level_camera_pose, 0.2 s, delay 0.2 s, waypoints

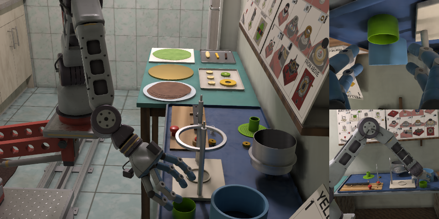R 48 596 804, 75 59 -31, 38 0 92, 80, tips 18 -48 147, 18 47 147, -18 47 147, -18 -47 147. Camera 675, 1 42 91, 100 -2 0
R512649451575559469538500592080t500500500i500500500m500500500r500500500

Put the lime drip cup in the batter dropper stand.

R516654449575559469538500592068t500507500i500493500m500493500r500507500
